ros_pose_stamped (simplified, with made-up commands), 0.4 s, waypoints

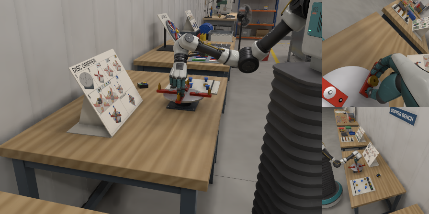R 470 -320 908, 0 -1 -100, 25 97 -1, 31, tips 15 24 125, 24 70 126, 6 70 126, -9 40 62, -21 38 57. Base. Camera 680 933 1327, -8 -93 -36, -100 9 1
pose: {position: {x: 0.4695, y: -0.3199, z: 0.9083}, orientation: {x: 0.128, y: 0.992, z: -0.006, w: 0.002}}
gripper: {position: 0.0312}
thumb: {thumb_x: 0.0147, thumb_y: 0.0236, thumb_z: 0.1246}
index: {index_x: 0.0237, index_y: 0.0698, index_z: 0.1256}
middle: {middle_x: 0.0060, middle_y: 0.0697, middle_z: 0.1258}
ring: {ring_x: -0.0093, ring_y: 0.0397, ring_z: 0.0625}
little: {little_x: -0.0208, little_y: 0.0381, little_z: 0.0571}
base: {forward: 0.0000, left: 0.0000, turn_left: 0.000}

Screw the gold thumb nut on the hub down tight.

pose: {position: {x: 0.4697, y: -0.3185, z: 0.9097}, orientation: {x: -0.009, y: 1.000, z: -0.002, w: 0.002}}
gripper: {position: 0.0313}
thumb: {thumb_x: 0.0148, thumb_y: 0.0234, thumb_z: 0.1246}
index: {index_x: 0.0237, index_y: 0.0699, index_z: 0.1256}
middle: {middle_x: 0.0060, middle_y: 0.0696, middle_z: 0.1258}
ring: {ring_x: -0.0099, ring_y: 0.0397, ring_z: 0.0653}
little: {little_x: -0.0210, little_y: 0.0383, little_z: 0.0584}
base: {forward: 0.0000, left: -0.0001, turn_left: 0.000}
